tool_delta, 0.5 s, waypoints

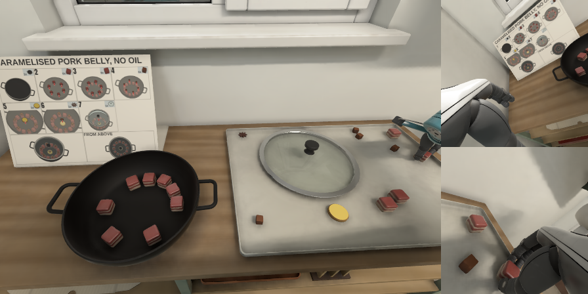R 607 409 436, 18 98 11, 84 -21 50, 27, tips 15 26 125, 21 68 126, 4 68 126. L -414 173 15, 0 100 0, 43 0 -90, 96, tips 15 12 123, 21 -106 124, 4 -106 125. Base. Head -26 42. Camera 437, 0 66 75, 100 0 0

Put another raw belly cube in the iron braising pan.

R505501457500501497483t501514496i500491497m500497498 L500500500 B500500500 E501500
